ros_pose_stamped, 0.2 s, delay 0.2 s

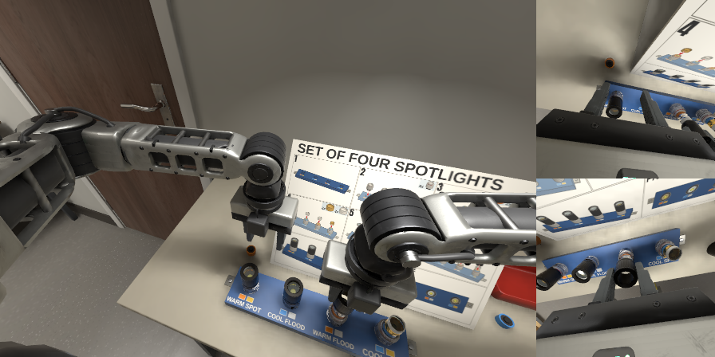R 286 -69 112, 0 0 -100, -6 -100 0, 35. L 359 96 112, 0 0 -100, -5 -100 0, 54. Base. Camera 120 23 508, 71 20 -67, 27 -96 0
right_pose: {position: {x: 0.2863, y: -0.0692, z: 0.1123}, orientation: {x: -1.000, y: 0.028, z: 0.000, w: 0.002}}
right_gripper: {position: 0.0347}
left_pose: {position: {x: 0.3589, y: 0.0960, z: 0.1121}, orientation: {x: -1.000, y: 0.027, z: 0.000, w: 0.001}}
left_gripper: {position: 0.0542}
base: {forward: 0.0000, left: 0.0000, turn_left: 0.000}

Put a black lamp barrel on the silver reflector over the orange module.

right_pose: {position: {x: 0.2866, y: -0.0692, z: 0.0865}, orientation: {x: -1.000, y: 0.028, z: 0.000, w: 0.002}}
right_gripper: {position: 0.0267}
left_pose: {position: {x: 0.3589, y: 0.0959, z: 0.1121}, orientation: {x: -1.000, y: 0.027, z: 0.001, w: 0.001}}
base: {forward: 0.0001, left: -0.0001, turn_left: 0.000}
